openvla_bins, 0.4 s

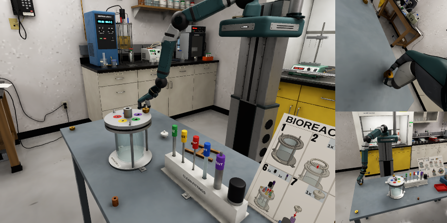R -155 6 1302, -1 94 35, -96 -10 25, 11, tips 15 29 124, 15 64 125, 7 44 69. Base. Camera 478, 1 -94 -35

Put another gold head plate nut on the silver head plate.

127 114 117 128 126 127 0 128 128 128 128 128 128 128 128 126 128 128 128
